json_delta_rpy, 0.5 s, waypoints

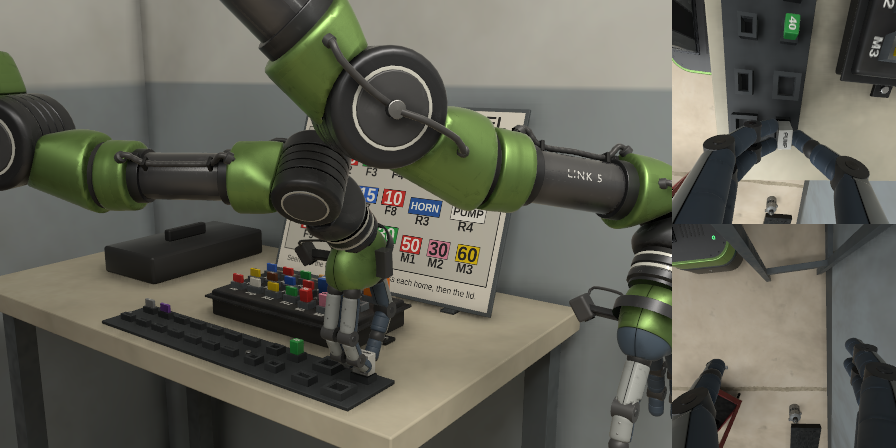R 492 -551 6, 0 0 -100, 100 0 0, 126, tips 0 -75 146, 12 74 147, -12 74 147. L 413 -255 39, 7 1 -100, 100 3 7, 13, tips 0 16 146, 12 -14 147, -12 -14 148. Base. Camera -225 -773 376, 73 64 -22, 66 -75 -1

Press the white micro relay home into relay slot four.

{"right": {"position": {"x": 0.3, "y": 0.3, "z": -0.1}, "rotation": {"roll": -0.1, "pitch": 0.0, "yaw": 0.0}}, "left": {"position": {"x": 0.2, "y": 0.0, "z": -0.1}, "rotation": {"roll": 0.0, "pitch": 0.3, "yaw": -0.1}, "grip": 0.00, "thumb": {"thumb_x": 0.0, "thumb_y": -30.2, "thumb_z": -18.0}, "index": {"index_x": 0.0, "index_y": 25.1, "index_z": -13.1}, "middle": {"middle_x": 0.0, "middle_y": 26.2, "middle_z": -13.5}}, "base": {"forward": 0.7, "left": 0.3, "turn_left": 0.0}}
